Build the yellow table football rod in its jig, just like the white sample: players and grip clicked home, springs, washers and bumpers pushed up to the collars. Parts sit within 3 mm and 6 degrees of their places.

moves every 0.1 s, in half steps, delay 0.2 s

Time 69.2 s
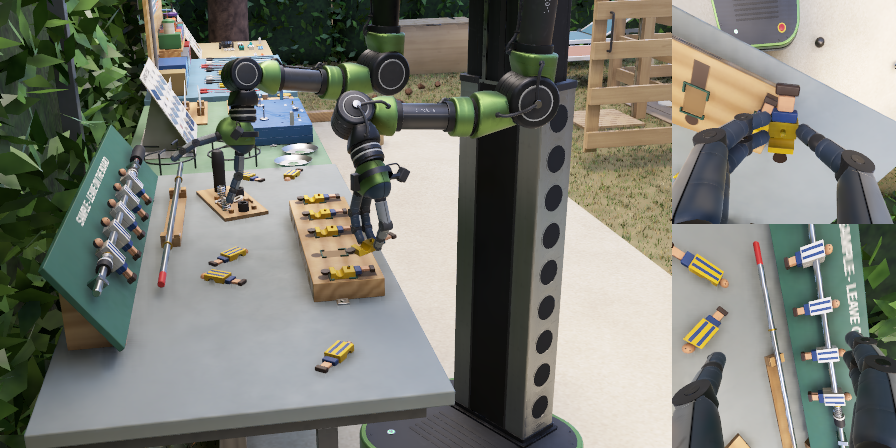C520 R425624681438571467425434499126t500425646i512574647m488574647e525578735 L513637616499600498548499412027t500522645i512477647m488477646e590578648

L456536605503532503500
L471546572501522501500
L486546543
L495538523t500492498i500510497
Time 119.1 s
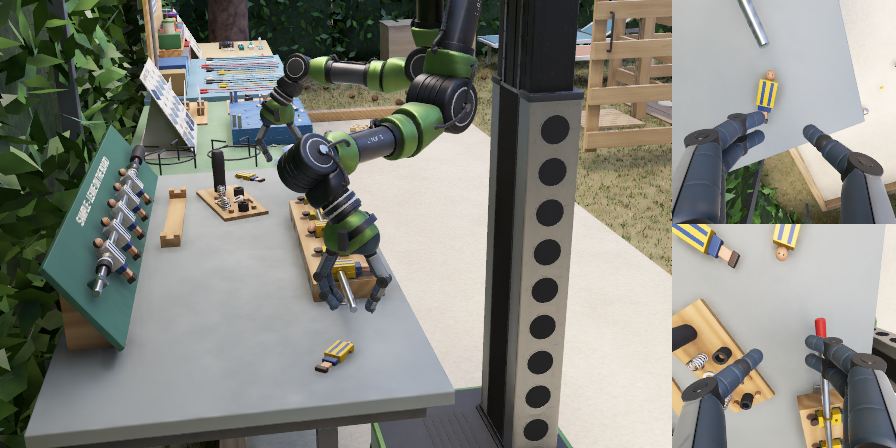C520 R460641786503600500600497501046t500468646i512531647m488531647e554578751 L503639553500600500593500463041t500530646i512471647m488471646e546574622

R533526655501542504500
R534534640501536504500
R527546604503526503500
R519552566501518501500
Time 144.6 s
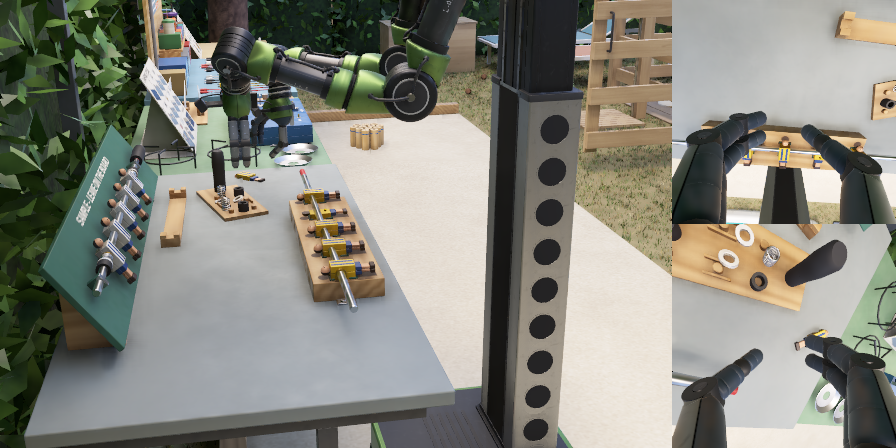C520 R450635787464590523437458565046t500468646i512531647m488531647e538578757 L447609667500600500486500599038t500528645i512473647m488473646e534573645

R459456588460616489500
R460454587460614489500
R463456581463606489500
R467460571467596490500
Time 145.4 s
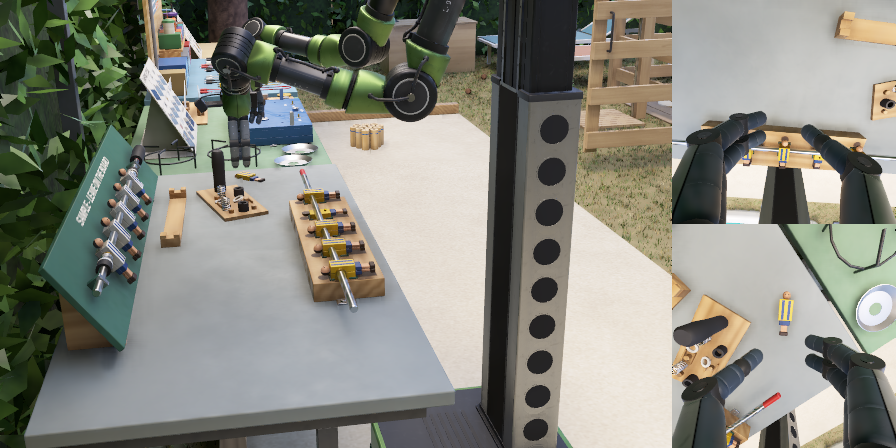C520 R436624814499600505548496588046t500468646i512531647m488531647e516568777 L447609667500600500486500599038t500528645i512473647m488473646e534573645

hold
hold
hold
R504498499
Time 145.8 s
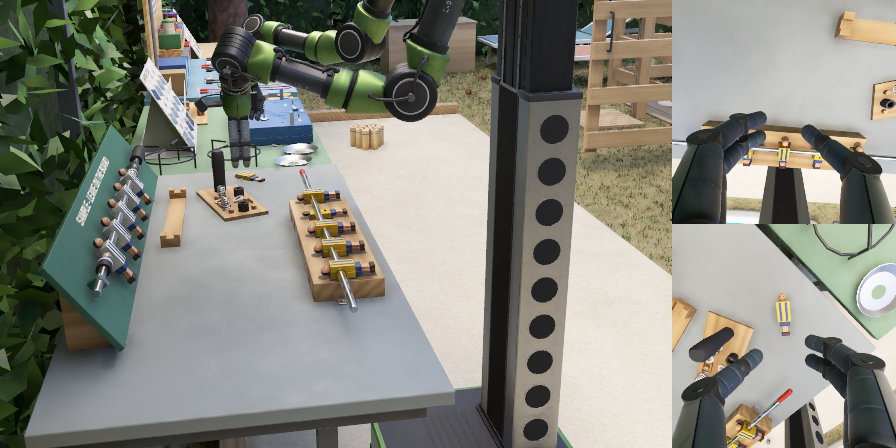C520 R435622816501600500559500581046t500468646i512531647m488531647e515567779 L447609667500600500486500599038t500528645i512473647m488473646e534573645

hold
hold
L503498497
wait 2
R501500499 L504502499
R501510499e497512500 L504512499e497512500
R501526499e497528500 L504528499e497528500
R503544497e497544500 L503546497e497544500
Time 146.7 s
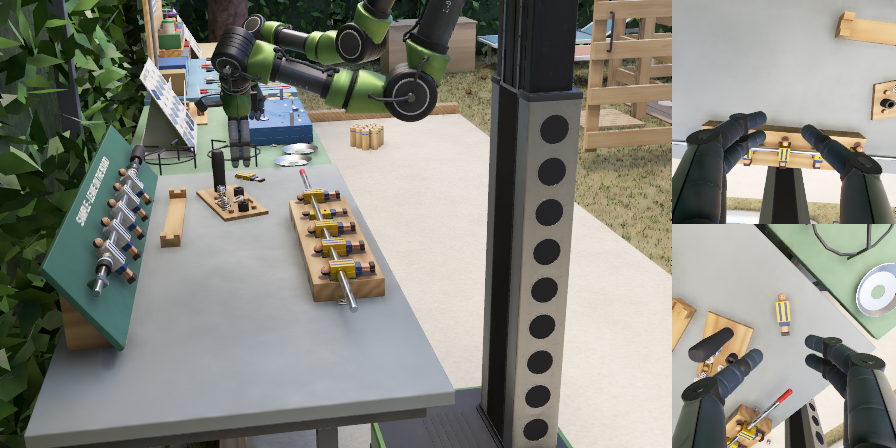C520 R435622817500600500559500581046t500468646i512531647m488531647e515567779 L447609667500600500486500599038t500528645i512473647m488473646e534573645

R501560499e497552500 L501560499e499552499
R501564499e499556501 L501564499e499556499
R501564499e499556501 L501564499e499558499
R503558497e499558501 L503560497e497558500
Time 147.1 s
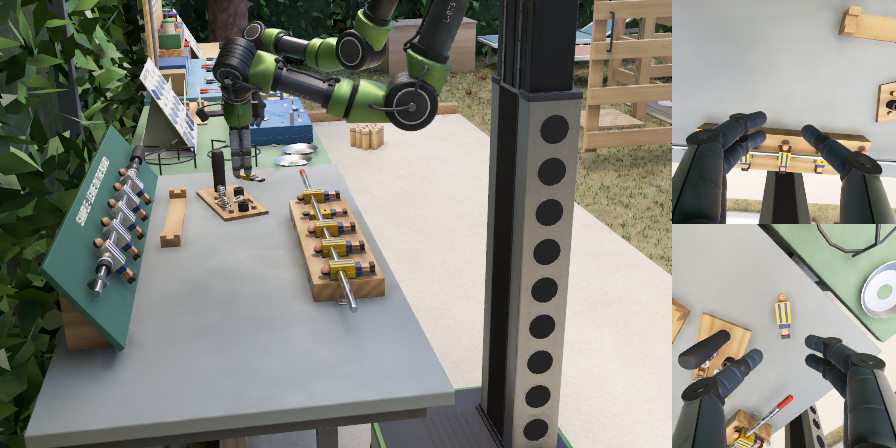C520 R435627817500600500559500581046t500468646i512531647m488531647e515573779 L448614667500600500486500599038t500528645i512473647m488473646e535578645

R504556499e499558501 L503558497e497558500
R504556499e499558501 L503558497e497558500
R503556500e499558501 L501558499e497558500
R501556499e497558500 L501556499e497558500
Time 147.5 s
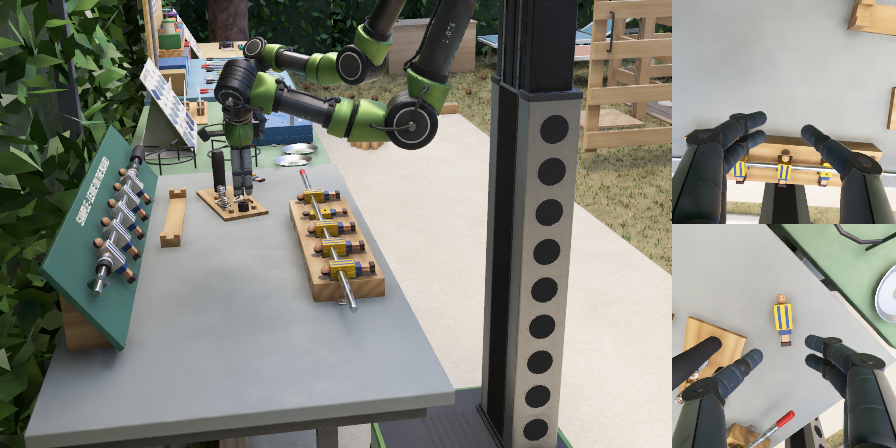C520 R435637817500600500559500581046t500468646i512531647m488531647e515582779 L447624667500600500486500599038t500528645i512473647m488473646e535588645

R501556499e497558500 L501558499e497558500
R501554499e497558500 L501556499e497558500
R503548497e497558500 L504548499e496558501
R503534497e497548500 L504534499e494548500
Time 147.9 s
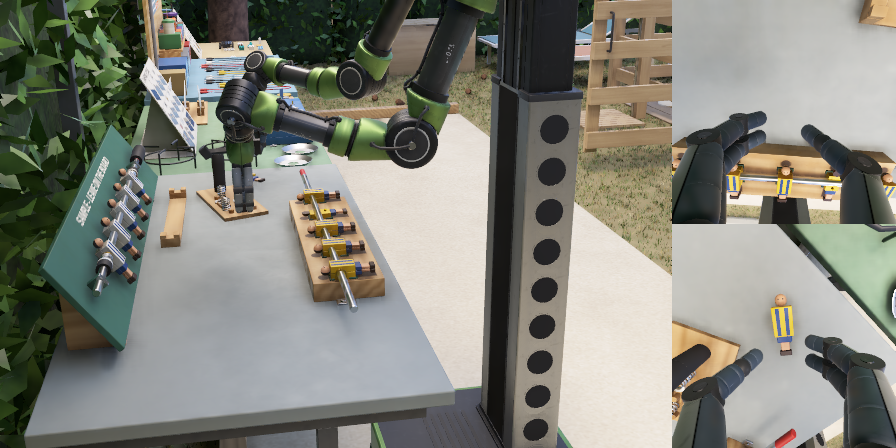C520 R435648817500600500559500581046t500468646i512531647m488531647e515591779 L447634667500600500486500599038t500528645i512473647m488473646e535597645

hold
L501506499
hold
hold
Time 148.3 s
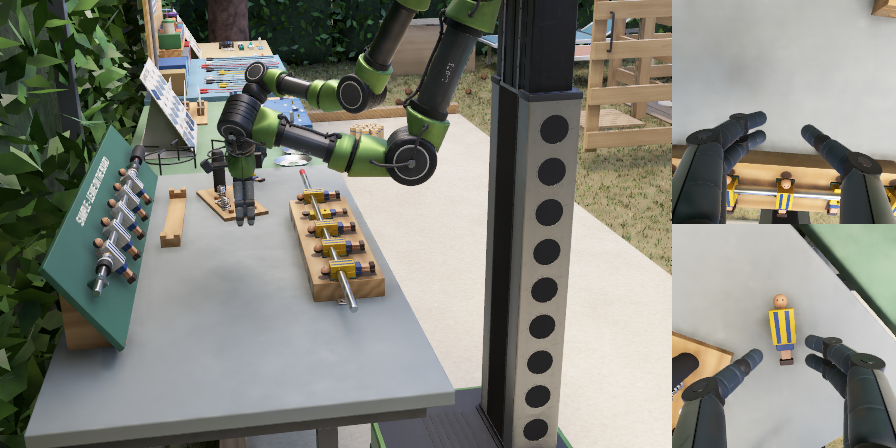C520 R435654816500600500559500581046t500468646i512531647m488531647e515599779 L447641667500600500486500599038t500528645i512473647m488473646e535605645

R501514499
R500528500
R500538500
R503540500501498501500
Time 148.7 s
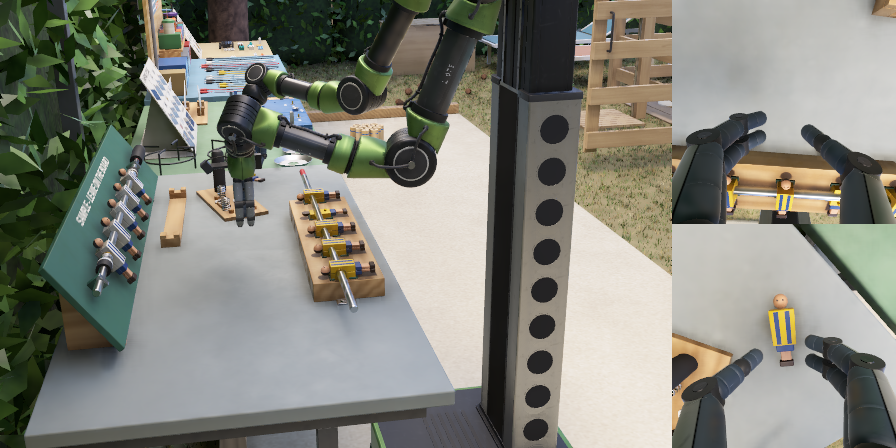C520 R435655816500600500559500581046t500468646i512531647m488531647e515600779 L447641667499600500486500599038t500528645i512473647m488473646e534605645

R503534500
R504528499
R503516497
R501510499
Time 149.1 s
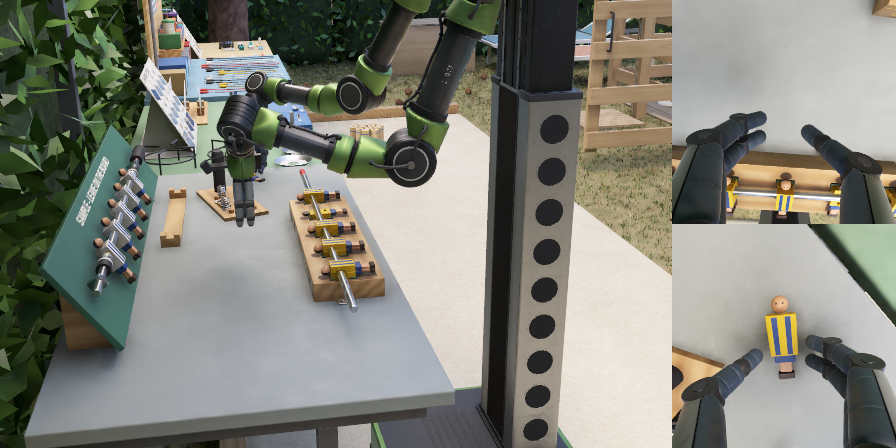C520 R435662817500600500559500581046t500468646i512531647m488531647e514599779 L447641667500600500486500599038t500528645i512473647m488473646e534605645

hold
R501500499
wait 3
Rt500504500i500495500m500496500
Rt500512500i500488500m500488500
Rt500512500i500488500m500488500
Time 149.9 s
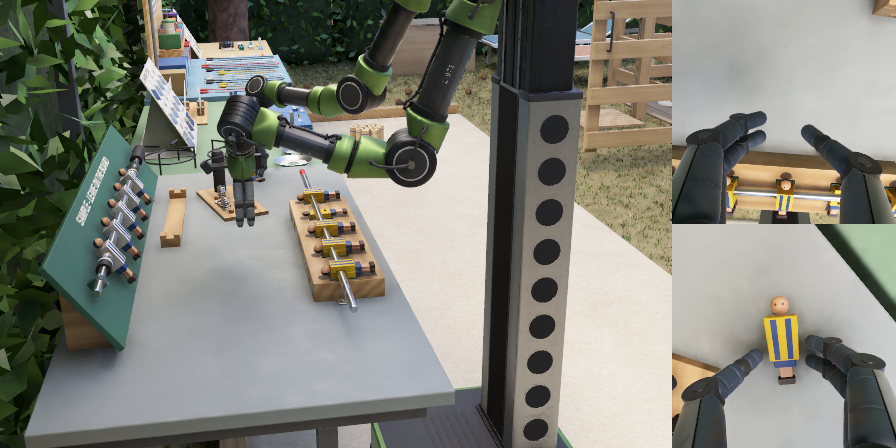C520 R435663817500600500559500581046t500468646i512531647m488531647e514599779 L447641667500600500486500599038t500528645i512473647m488473646e534605645

Rt500504499i500497499m500498499
Rt500506498i500495498m500496499
Rt500508497i500493497m500495498
R501496499
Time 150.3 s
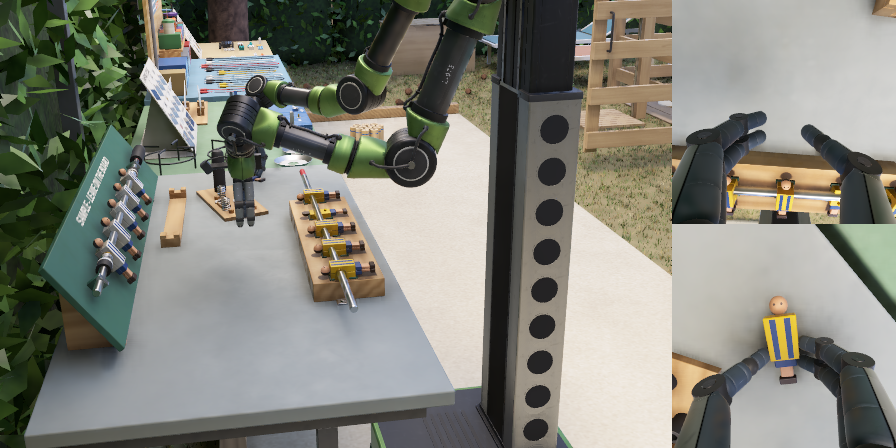C520 R435663817500600500559500581028t500477646i512523647m488521647e514599779 L447641666500600500486500599038t500528645i512473647m488473646e534605645

R501480499i500492498m500495499
R504460493
R514436472500496500500
R528424440500490500500
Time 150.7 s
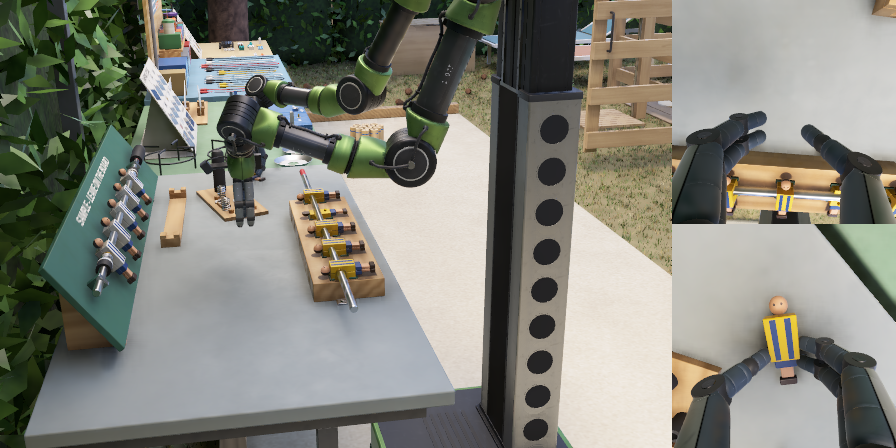C520 R435662817500600500559500581027t500478645i512522646m488521646e514599779 L447641667500600500486500599038t500528645i512473647m488473646e534605645

R543424405500484500500
R557434379501480501500
R564446364501478501500
R568454356501476501500
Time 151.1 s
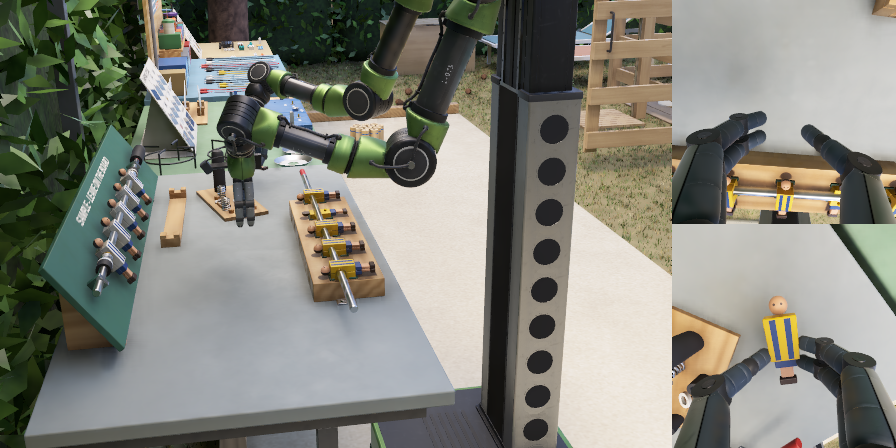C520 R439651807500600501554500584027t500478645i512522646m488520646e519602775 L447641667500600500486500599038t500528645i512473647m488473646e534605645

R571460354500474500500
R572464352500474500500
R572466352500474500500
R572468352500474500500
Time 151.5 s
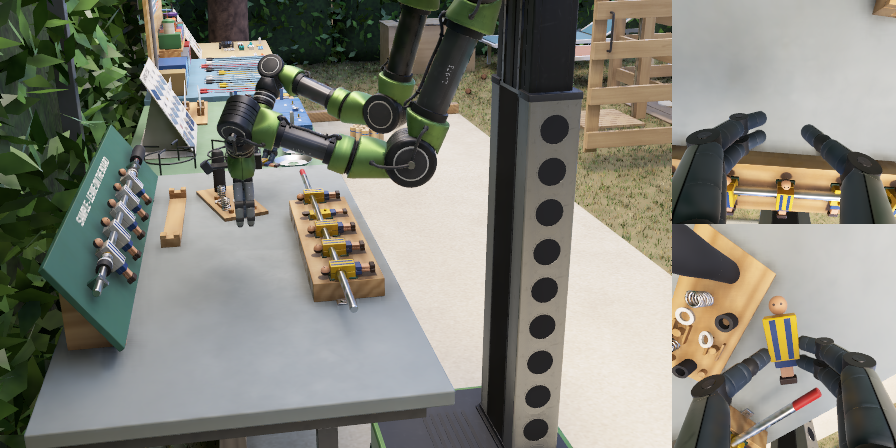C520 R449644785498600502543499590026t500478645i512522646m488520646e531608763 L447641666500600500486500599038t500528645i512473647m488473646e534605645

R573468351499472501500
R575472352497472500500
R576474353499470499500
R578478355497468497500
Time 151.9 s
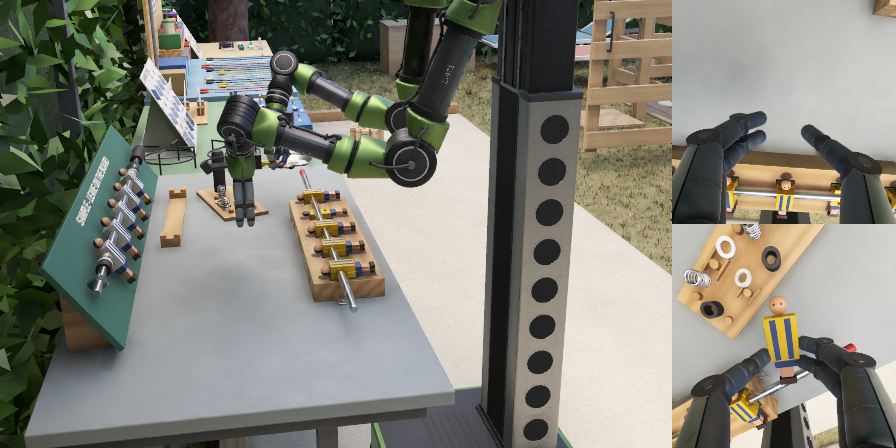C520 R458640765498600502531498595026t500478645i512522646m488520646e543611755 L447641666500600500486500599038t500528645i512473647m488473646e534605645

R580482355497466497500
R580488355497466497500
R583494355497464497500
R582500356497464497500
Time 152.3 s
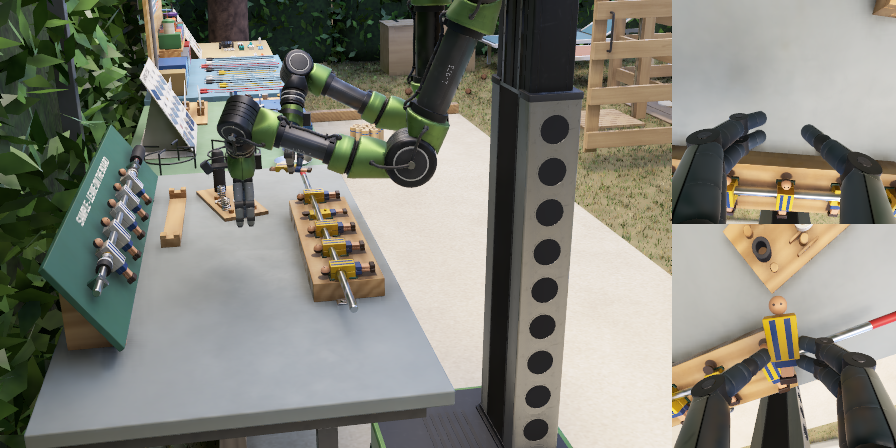C520 R470636742498600502515498599026t500478645i512522646m488520646e554611752 L447641666500600500486500599038t500528645i512473647m488473646e534605645

R579512365497466497500
R571524379496470496500
R556538409497478497500
R539548440496486499500
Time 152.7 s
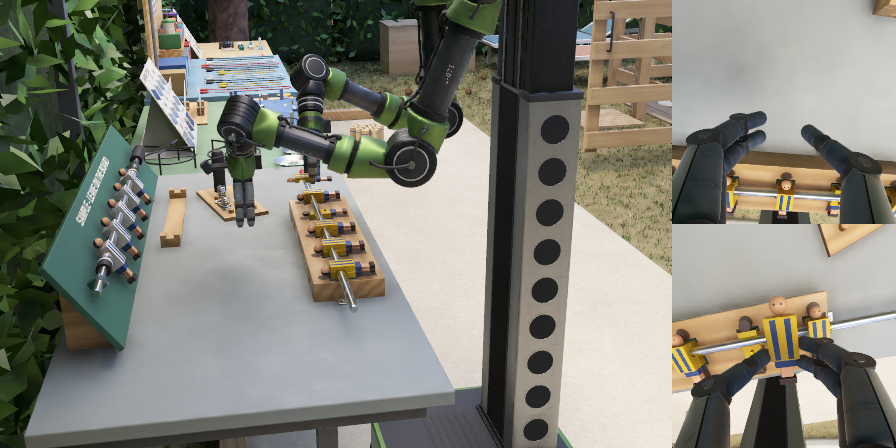C520 R484636717499600501494499600026t500478645i512522646m488520646e561610755 L447641666500600500486500599038t500528645i512473647m488473646e534605645

R524548467
R513538481i500493499m500494498
R508524491
R504512496
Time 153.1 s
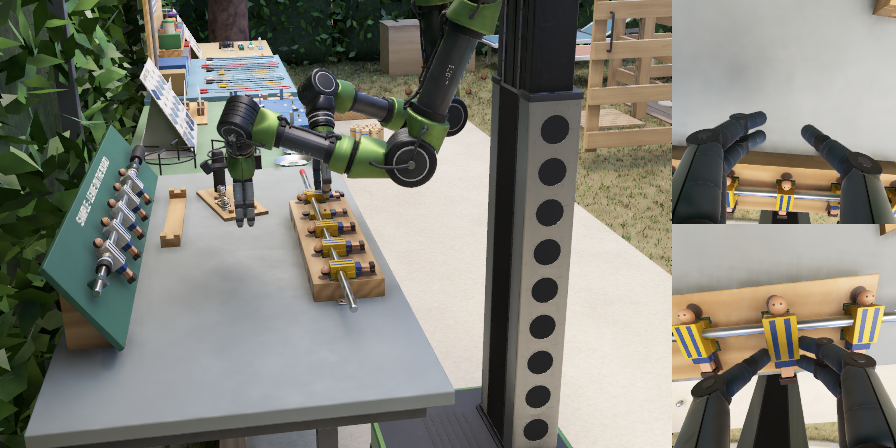C520 R490643708500600500486500599026t500478645i512522646m488520646e564610758 L447641666500600500486500599038t500528645i512473647m488473646e534605645

hold
hold
hold
hold
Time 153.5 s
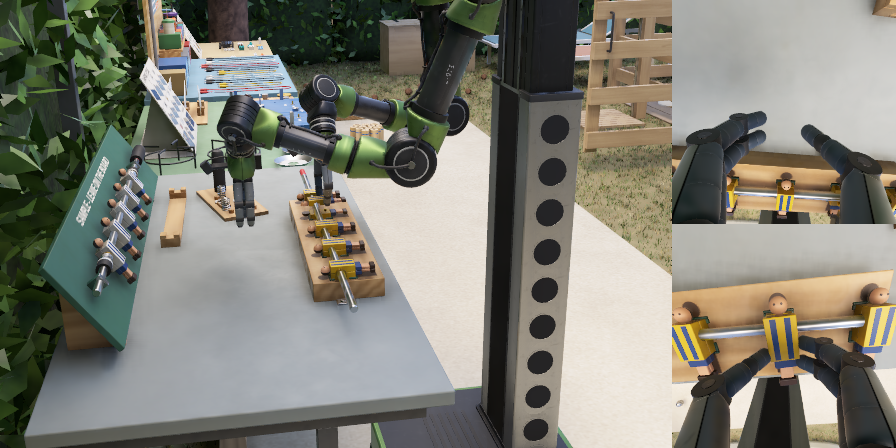C520 R490645707500600499486500599026t500478645i512522647m488520646e565610758 L447641666500600500486500599038t500528645i512473647m488473646e534605645

hold
R501498499
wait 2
R504504496503504503500
R506510494506506506500
R508514494
R507514496
R506512497
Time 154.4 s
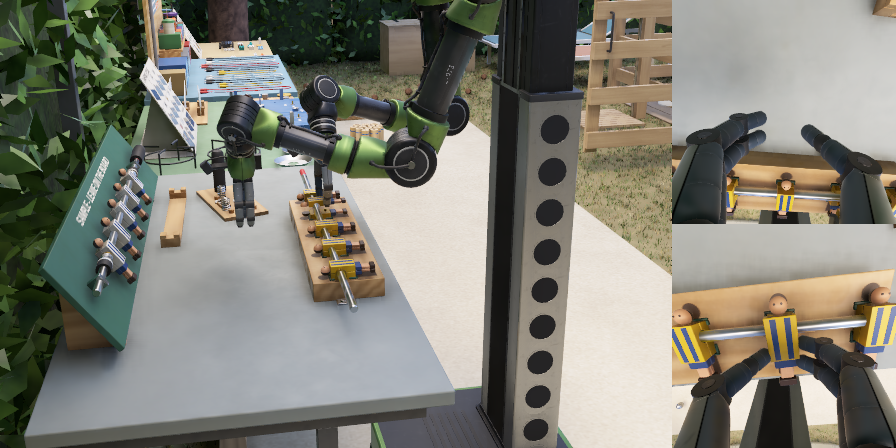C520 R490646706499600501487499599026t500478645i512522647m488520646e565610759 L447641666500600500486500599038t500528645i512473647m488473646e534605645

R504512499
R501510499
R501510501
hold
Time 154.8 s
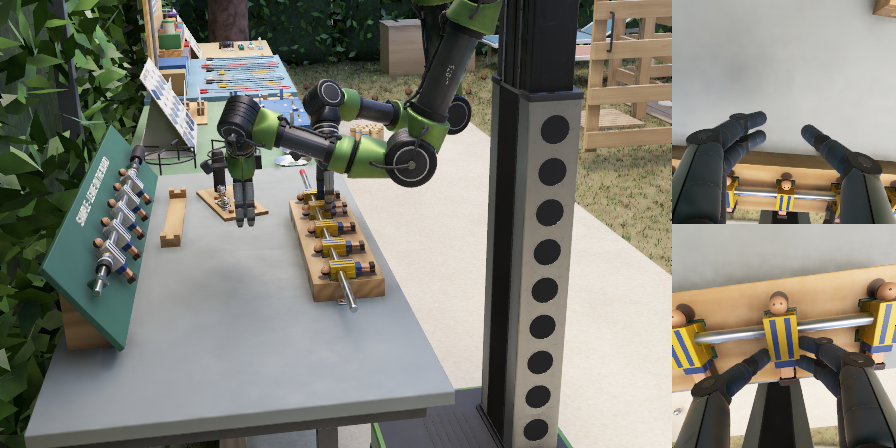C520 R491648706498600502488498599026t500478645i512522647m488520646e566609760 L447641666500600500486500599038t500528645i512473647m488473646e534605645

hold
hold
R501500499
hold
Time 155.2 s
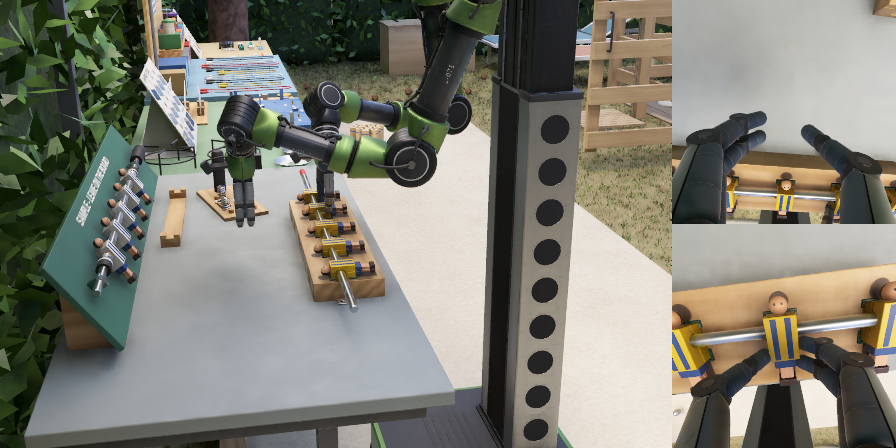C520 R491649706498600502488498599026t500478645i512522647m488520646e566609760 L447641666499600500486500599038t500528645i512473647m488473646e534605645

hold
Rt500503499i500496499m500497499
Rt500499500i500499500m500499500
Rt500499500i500502500m500502500
Rt500498500i500503500m500503500
Rt500497500i500504500m500504500
hold
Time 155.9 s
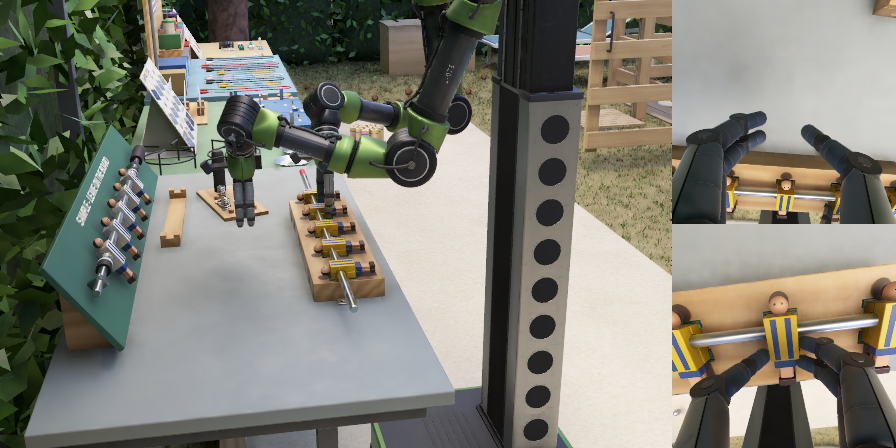C520 R491650706498600502488498599029t500476645i512523647m488521646e566609760 L447641666499600500486500599038t500528645i512473647m488473646e534605645

hold
Rt500498500m500502500
R503494500
R503484500m500502500
R499474493501500499500
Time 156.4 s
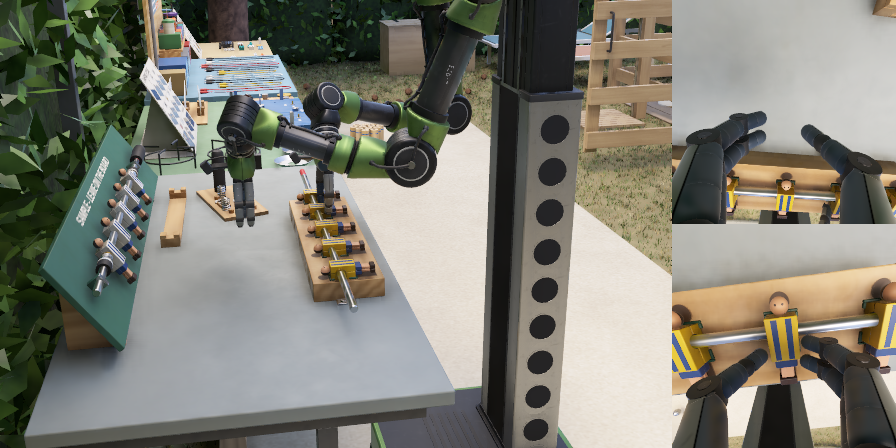C520 R491650706498600502488498599036t500473645i512527647m488525646e566609760 L447641666500600500486500599038t500528645i512473647m488473646e534605645

R493472482500498497500
R486476469499496496500
R480482458496496496500
R481494462496496496500
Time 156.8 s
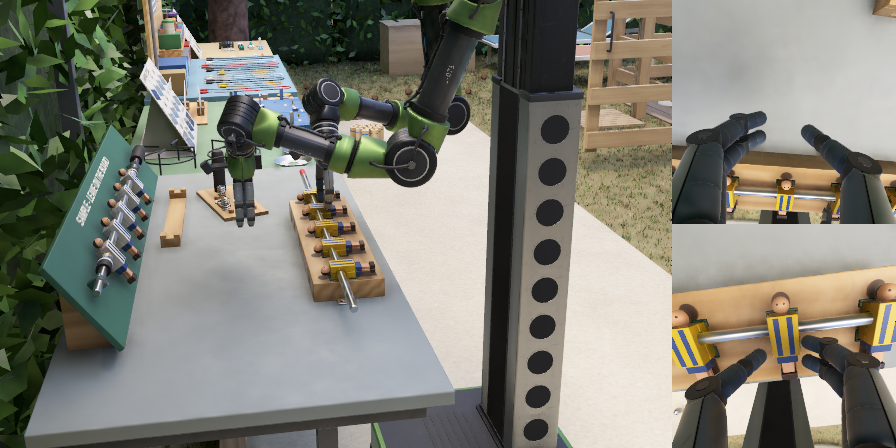C520 R491647705498600502488498599038t500472645i512527647m488527646e564610759 L447641666499600500486500599038t500528645i512473647m488473646e534605645

R487504473
R494514486
R500518494
R501518499
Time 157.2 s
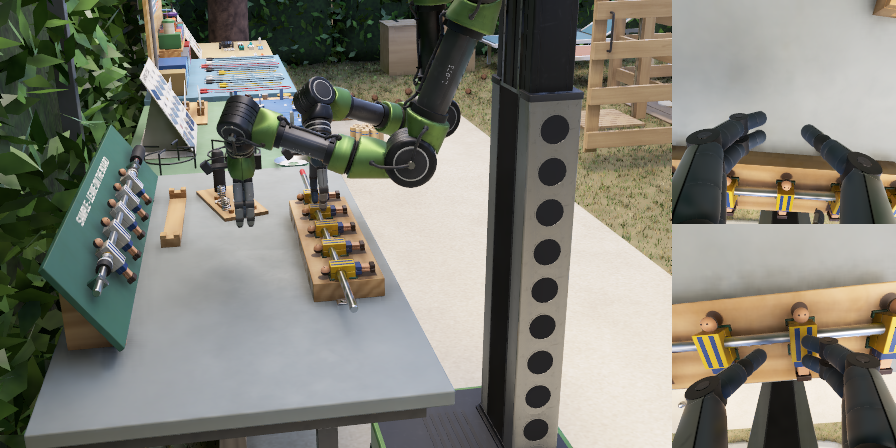C520 R487645699500600500486500599038t500472645i512527647m488527646e558611756 L447641666500600500486500599038t500528645i512473647m488473646e534605645

R503520500i500499500
R503520500
Rm500501501
hold
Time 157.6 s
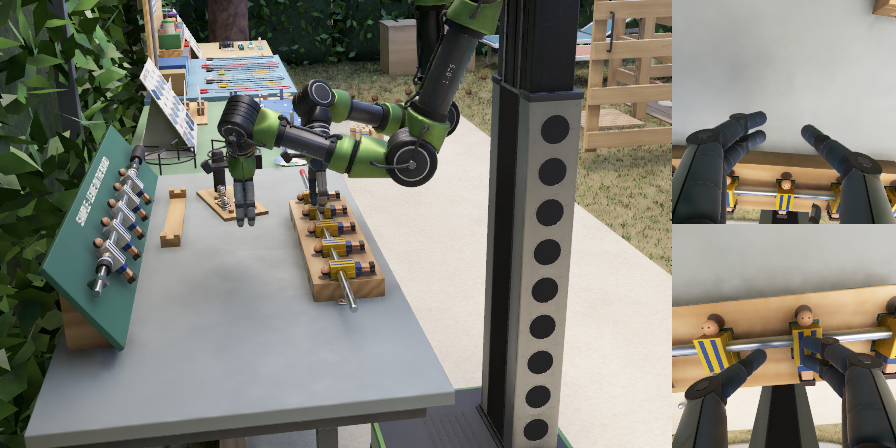C520 R487647698500600501486499599038t500472645i512527646m488526646e558611756 L448641666499600500486500599038t500528645i512473647m488473646e534605645

Rm500501502
Ri500499502
hold
hold
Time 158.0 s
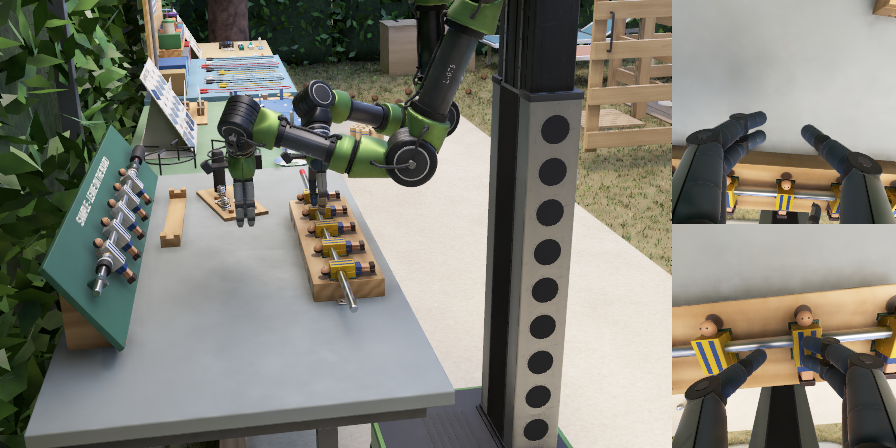C520 R487647698500600501486499599038t500472645i512527645m488527645e558611756 L448641666499600500486500599038t500528645i512473647m488473646e534605645

R503500500
R500480503497500500500m500502502
R492452520497512500500m500502502
R481426545497526500500m500501501 L503498503t500496500i500504500m500504500
R464424582499548499500m500499499 L499498518500506506500t500495500i500505500m500505500
R452440612501564499500i500500499 L495498540500514511500i500505500
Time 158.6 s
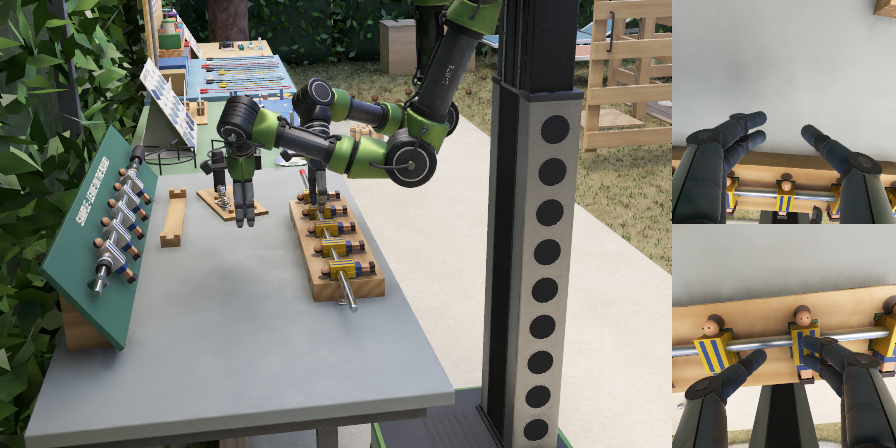C520 R487646699500600501486499599038t500472645i512527647m488528647e558611756 L447641666500600500486500599038t500528645i512473647m488473646e534605645

R442460634501576499500 L482496575500526520500i500502500
R437472642503582500500 L473496608500536528500i500501500
R435478646503584500500i500501500 L466494635500546534500i500501500m500501500
R434480648504584501500 L463494649500550537500
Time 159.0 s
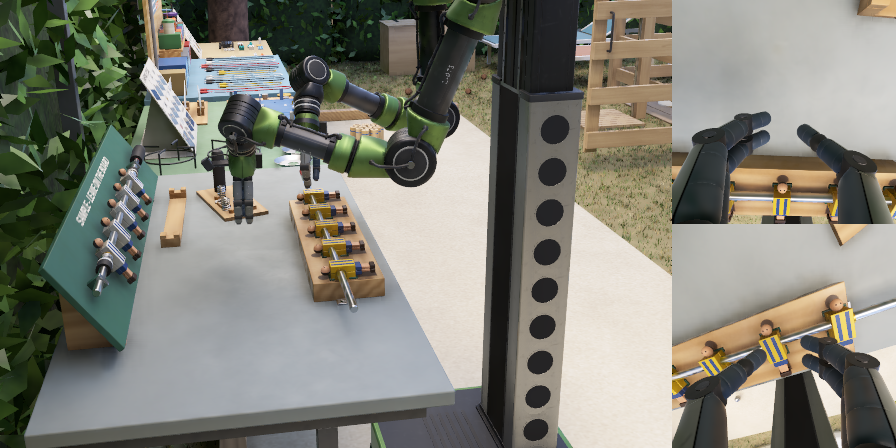C520 R480634714501600500517500599038t500472645i512526647m488527647e559611755 L446641671495600500492499600028t500523645i512478646m488478646e534605646

R435480649504584501500 L462494656499552538500
R435480649504584501500 L462494659500554537500
R437482651503584500500 L462494659499554535500
R437482648503582500500 L462494659499554533500
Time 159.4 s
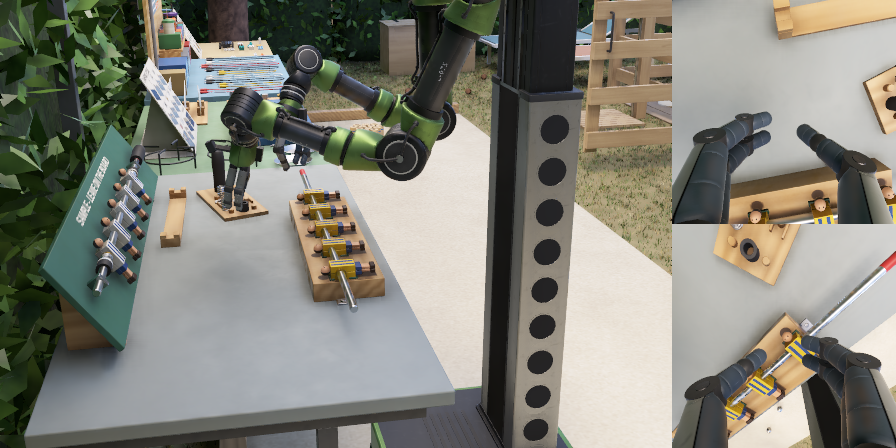C520 R469631737502600500559499581038t500472645i512527647m488527647e557611752 L440640693477597503517501598027t500523645i512478646m488478646e531604652

R441484641501578501500 L462494659499554530500
R445484631503572503500 L464496657497552528500
R455486609503560503500 L466502652499550527500
R466488587503548503500 L472512637497546525500
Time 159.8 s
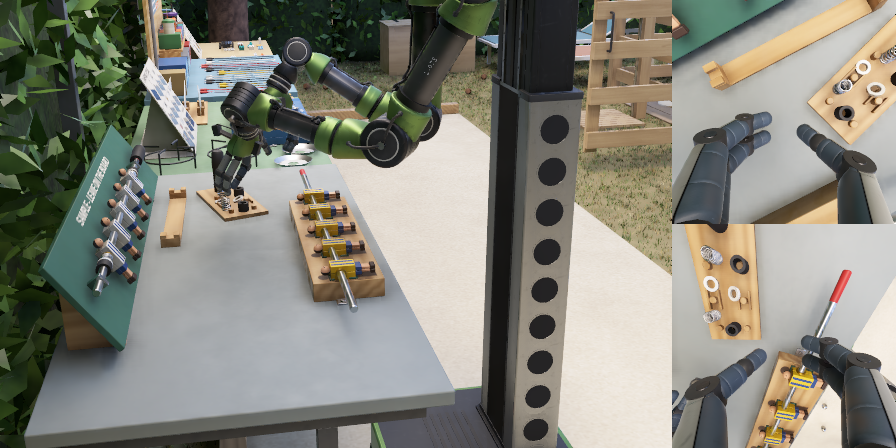C520 R459628760502600499588498548038t500472645i512527647m488527647e549611753 L433640719462592511545508589027t500523645i512479646m488479646e525599662

R477490561503534503500 L481528602499534518500
R485494541501524501500 L489540562499522513500
R492494523501514501500 L497542528
L502536510
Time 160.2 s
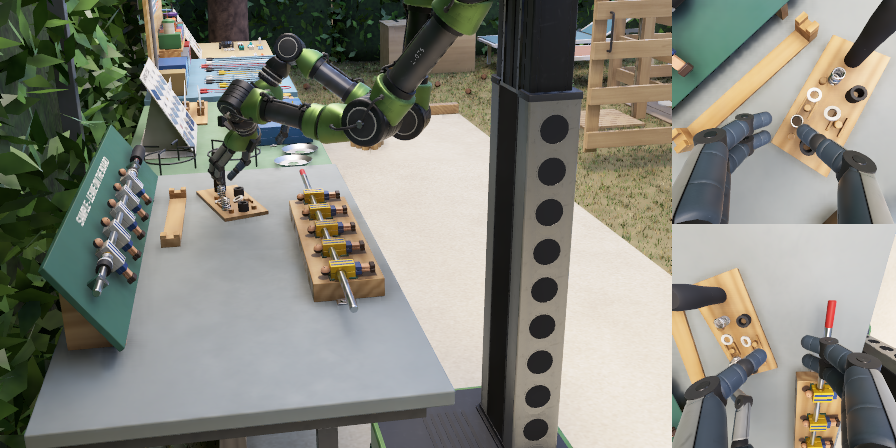C520 R453627774501600499597499522038t500472645i512527647m488527647e542611755 L428641739454587519563516576027t500523645i512479646m488479646e516591673

L501522501501502501500
hold
hold
hold
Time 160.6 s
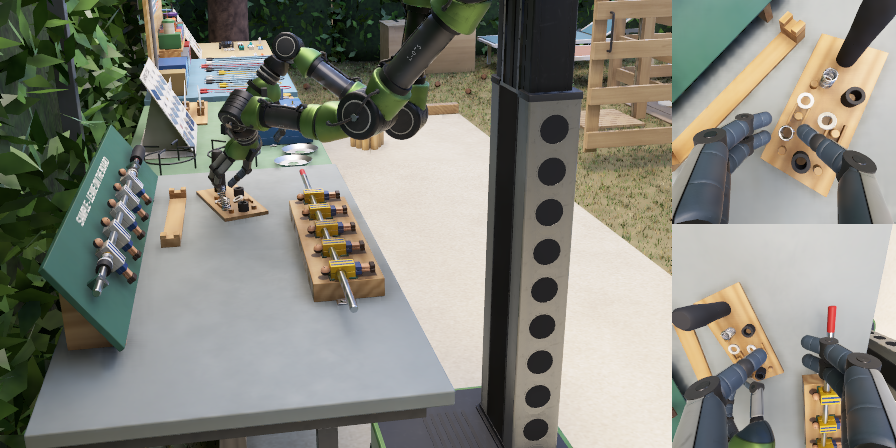C520 R451626778500600500599500515038t500472645i512527647m488527647e541610756 L427647745452585522567519572027t500523645i512479646m488479646e515589675

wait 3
R503498497
hold
hold
R503498497 L500510497
L499522496
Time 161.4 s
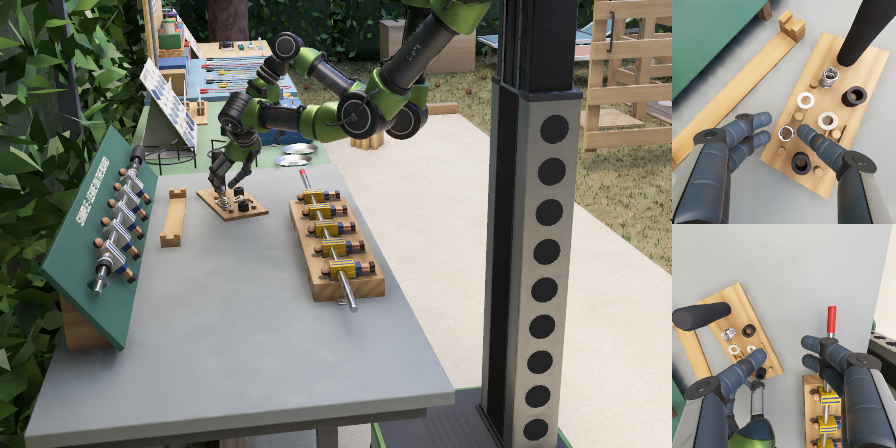C520 R451626778500600500599500514038t500472645i512527647m488527647e541610756 L426648745452585523567518572027t500523645i512479646m488479646e515589675

L499534496500500503500
L500538497
L501534499
L501526499
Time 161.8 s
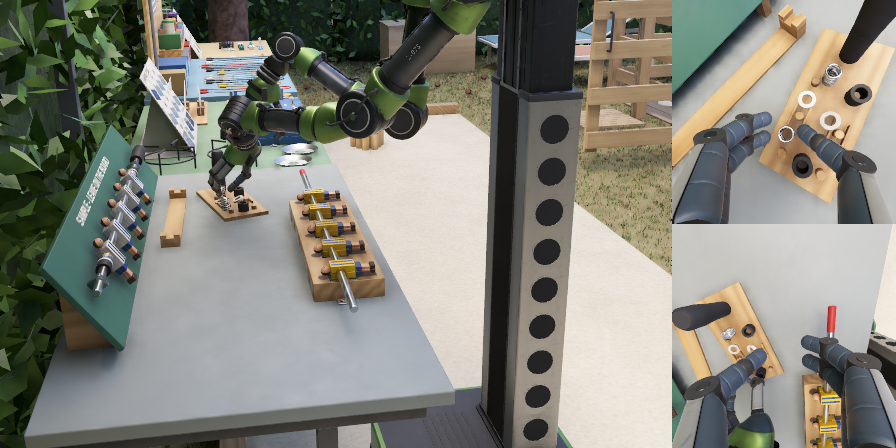C520 R451626778500600500599500514038t500472645i512527647m488527647e541610756 L426651745452585523567519572027t500523645i512479646m488479646e514588675

L503516497
L503508497
hold
hold
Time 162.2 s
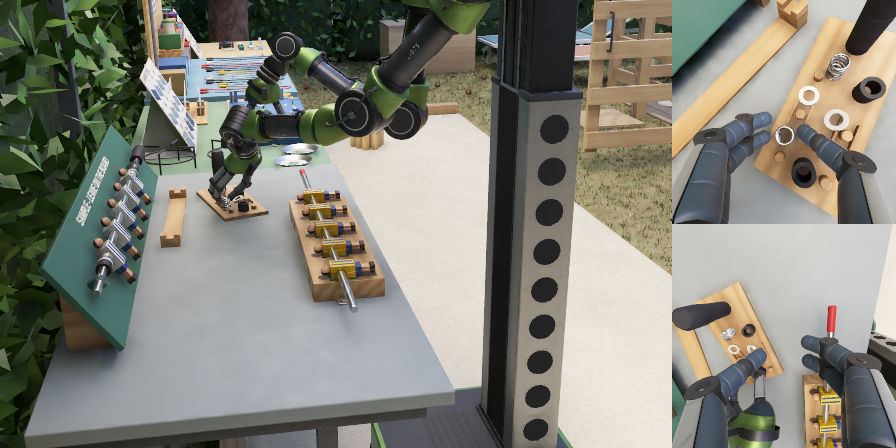C520 R451626778500600500599500514038t500472645i512527647m488527647e541610756 L426656745452585522567519572027t500523645i512479646m488479646e514588676

hold
Lt500496500i500504500m500504500
Li500505500
Lt500495500m500505500
Lt500495500i500505500m500505500
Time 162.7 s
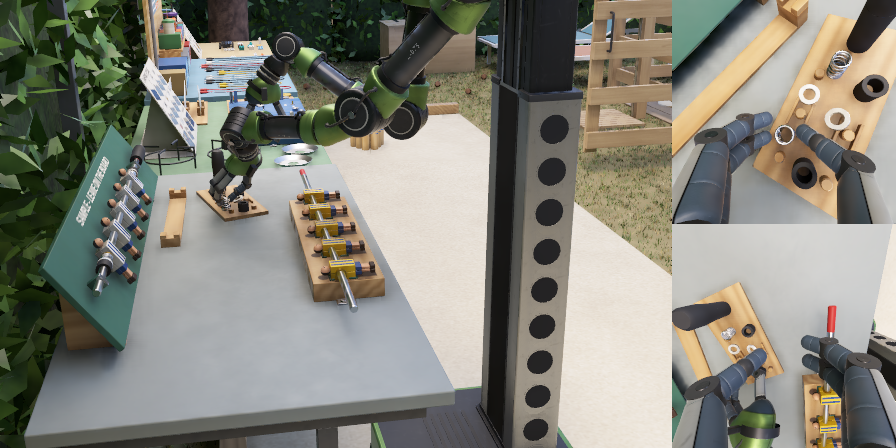C520 R451626778500600500599500514038t500472645i512527647m488527647e541610756 L426657745452585522567519572024t500521645i512480646m488480646e514588675

L501498499t500498500i500501500m500501500
Lt500496498i500503499m500504499
L501496499t500495498i500503499m500505498
L501480499t500494498i500504499m500506498
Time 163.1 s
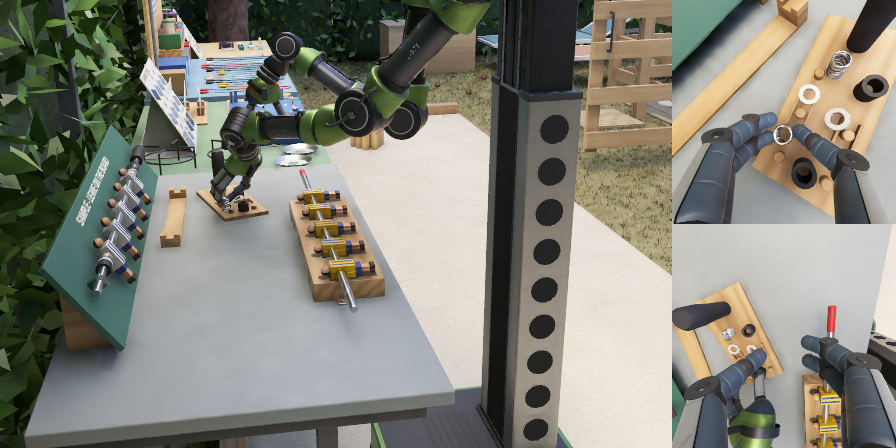C520 R451626778500600500599500514038t500472645i512527647m488527647e541610756 L426657745452585522567519572017t500517646i512484646m488483647e514588675

L504460493503498497500
L511438460514492489500m500507498
R503498497 L520428422529484478500
L531436379542476468500i500501500
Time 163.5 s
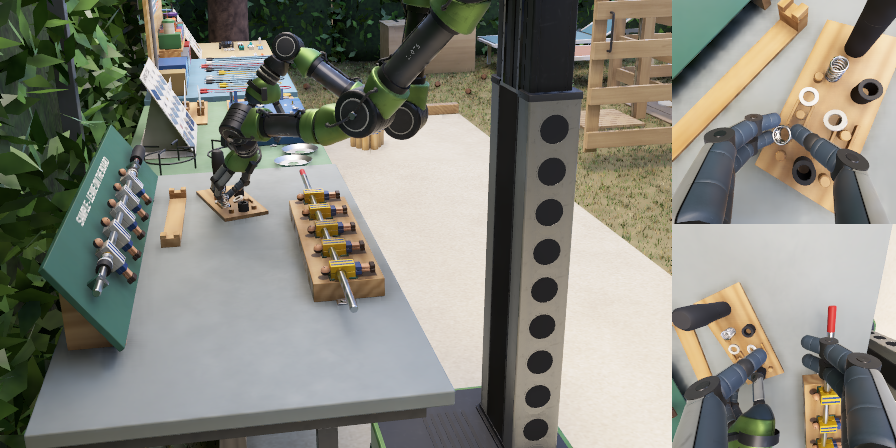C520 R451626778500600500599500514038t500472645i512527647m488527647e541610756 L426653745452585523567518572013t500515645i512488645m488483647e514588675

L539450351549472461500
L546468335552468456500
L549480330550466454500
L550488328549464453500
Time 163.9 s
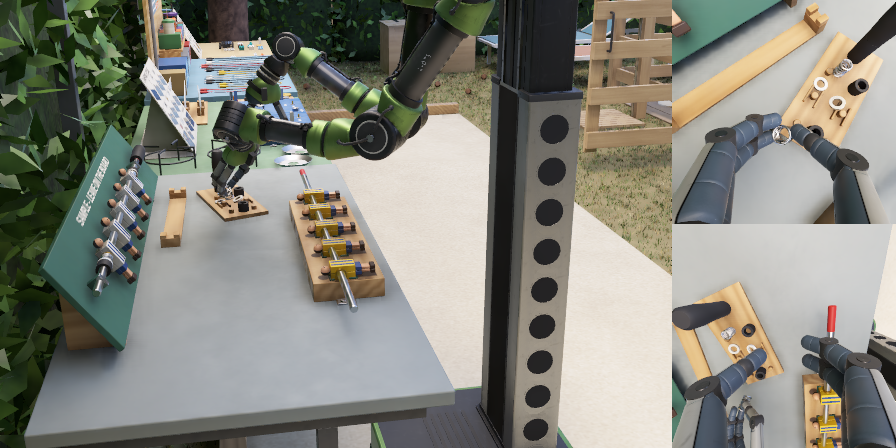C520 R451626778500600500599500514038t500472645i512527647m488527647e541610756 L430644727463586536558491581012t500515645i512489645m488483647e521597663

L552494330545464454500
L553496328540464453500
L555498330538464453500
L555500330536464452500
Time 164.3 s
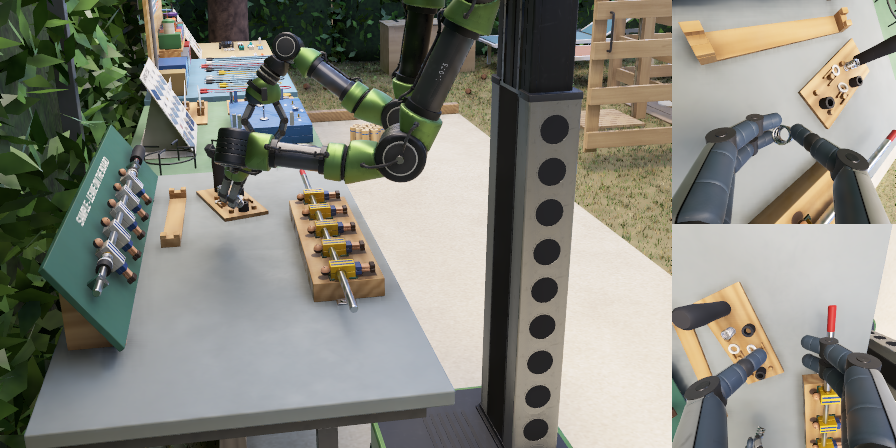C520 R451626778500600500599500514038t500472645i512527647m488527647e541610756 L438642701475582552535458584012t500515645i512489645m488483647e531604648

L556502328533464452500
L558504330531464452500
L558504330528464452500
L558506332523464450500
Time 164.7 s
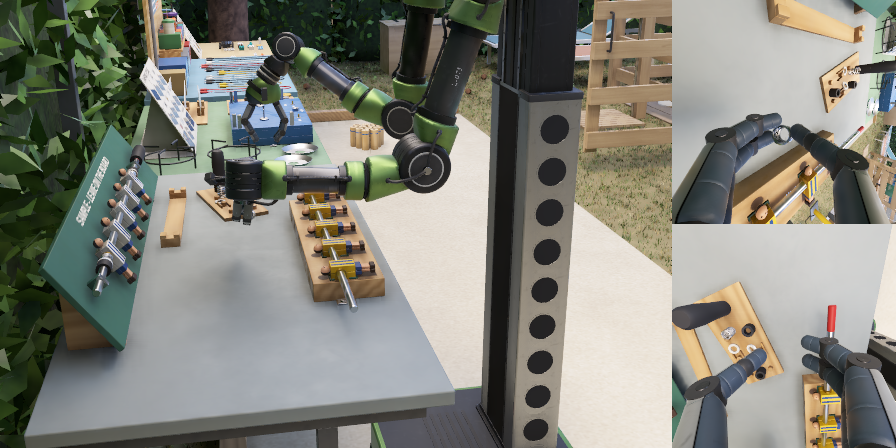C520 R451626778500600500599500514038t500472645i512527647m488527647e541610756 L447642674485576563505437577012t500515645i512489645m488483647e539607640

L558504332522464449500
L559504331519464449500
L560504332519464449500
L560504332518464450500t500496499m500508497
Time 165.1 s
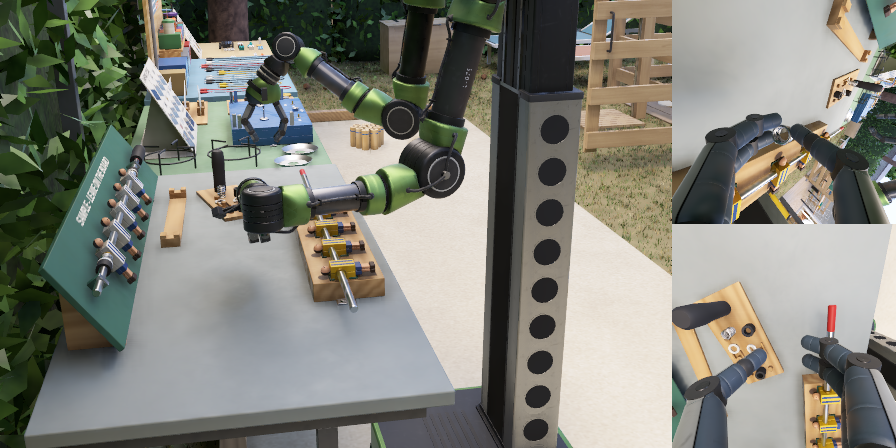C520 R451626778500600500599500514038t500472645i512527647m488527647e541610756 L456642648491570571473430566012t500515645i512489645m488483647e544608633

L562506334516464449500
L565506334515464448500
L567504334512462448500
L569504335512462448500
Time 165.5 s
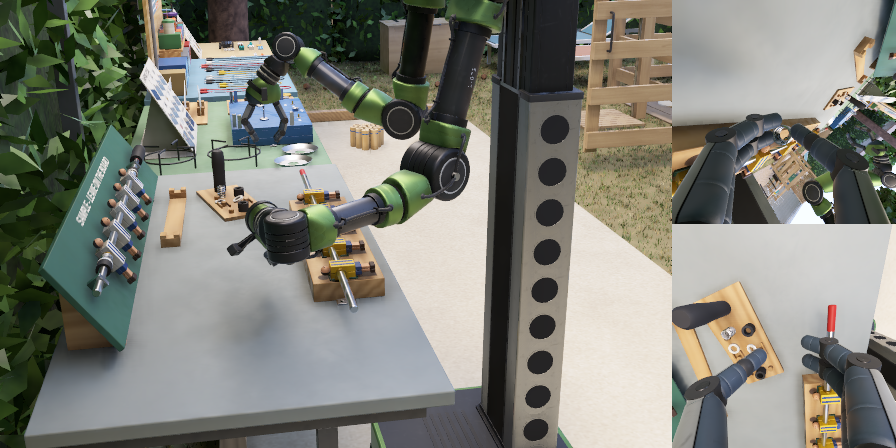C520 R451626778500600500599500514038t500472645i512527647m488527647e541610756 L465643622495564576443435551013t500516645i512489645m488483646e544607626

L570504337511462446500
L575504338512464445500
L579504339511464443500
L586506343511466443500
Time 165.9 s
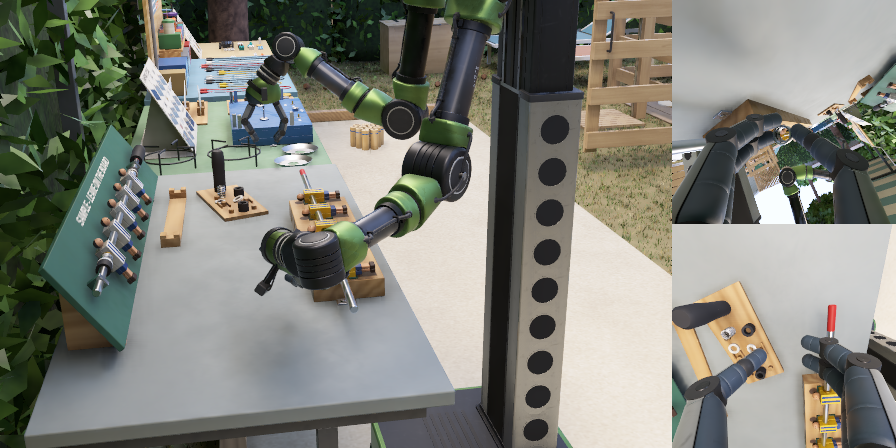C520 R451626778500600500599500514038t500472645i512527647m488527647e541610756 L474644600496560580421449534013t500516645i512489645m488483646e544604615

L593506350509468442500
L600508366509472442500
L603510389509476445500
L590510434508484455500
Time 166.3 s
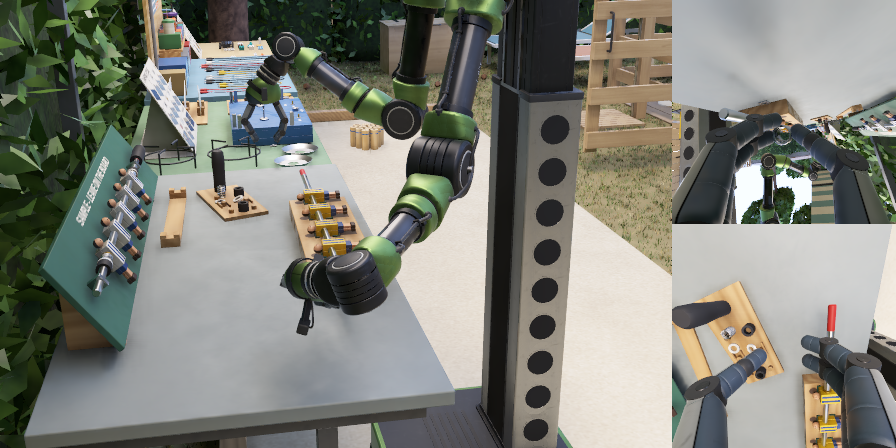C520 R451626778500600500599500514038t500472645i512527647m488527647e541610756 L488645572499555584403478513013t500516645i512489645m488483646e544597600

L568508479507494467500
L538504512
L517500525501500490500
L506498523
